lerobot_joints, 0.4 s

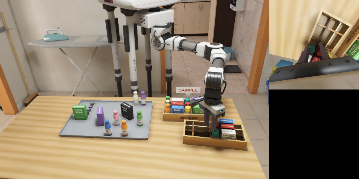R joints -17 89 87 72 92 92 45, 835 -197 108, 1 0 -100, -99 16 -1, 35. Torso joints 678. Base. Camera 1364 -864 759, -76 43 -49, 53 85 -7
{"j1.pos": -17.5, "j2.pos": 89.5, "j3.pos": 87.4, "j4.pos": 72.0, "j5.pos": 92.0, "j6.pos": 91.9, "j7.pos": 44.6, "grip.pos": 31, "t1.pos": 678.4, "forward.pos": 0.0, "left.pos": 0.0, "turn_left.pos": 0.0}

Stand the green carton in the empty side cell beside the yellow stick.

{"j1.pos": -16.2, "j2.pos": 90.0, "j3.pos": 86.5, "j4.pos": 85.5, "j5.pos": 90.6, "j6.pos": 93.2, "j7.pos": 34.0, "grip.pos": 43, "t1.pos": 679.6, "forward.pos": -0.1, "left.pos": -0.1, "turn_left.pos": 0.0}
